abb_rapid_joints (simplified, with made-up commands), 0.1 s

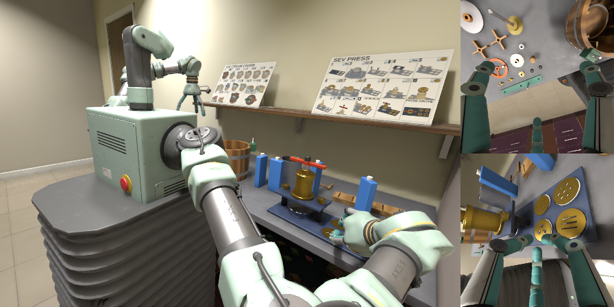R joints 114 131 -108 113 -77 70 -78, 273 -513 868, 71 44 -54, -46 -29 -84, 17, tips 0 -16 146, 14 8 146, -14 8 146. L joints 133 42 -114 80 -106 127 -101, 502 307 1094, 0 0 -100, 0 -100 0, 142, tips 0 82 147, 71 -41 147, -71 -41 147. Torso joints 248. Base. Camera -304 -548 1213, 77 57 -28, 60 -80 4
T_ROB_R: MoveAbsJ [113.6,130.9,-108.4,113.0,-77.3,70.1,-78.2], v10, fine, tool0;
T_ROB_R: g_MoveTo 16.6;
T_ROB_R: Set_thumb [0.0,-16.1,146.4];
T_ROB_R: Set_index [14.1,8.5,146.5];
T_ROB_R: Set_middle [-14.1,8.1,146.2];
T_ROB_L: MoveAbsJ [132.9,41.6,-114.2,79.8,-105.6,126.8,-100.6], v10, fine, tool0;
T_ROB_L: g_MoveTo 142.1;
T_ROB_L: Set_thumb [0.0,82.0,146.6];
T_ROB_L: Set_index [71.1,-41.1,146.5];
T_ROB_L: Set_middle [-71.1,-41.0,146.5];
Set_torso [247.7];
Set_base [0.0,0.0,0.0];

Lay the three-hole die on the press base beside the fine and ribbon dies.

T_ROB_R: MoveAbsJ [113.0,131.5,-106.1,113.5,-77.3,71.8,-78.0], v100, fine, tool0;
T_ROB_R: g_MoveTo 27.7;
T_ROB_R: Set_thumb [0.0,-25.1,146.4];
T_ROB_R: Set_index [22.1,12.5,146.5];
T_ROB_R: Set_middle [-22.1,13.1,146.2];
T_ROB_L: MoveAbsJ [132.8,41.7,-114.2,79.9,-105.6,126.8,-100.6], v10, fine, tool0;
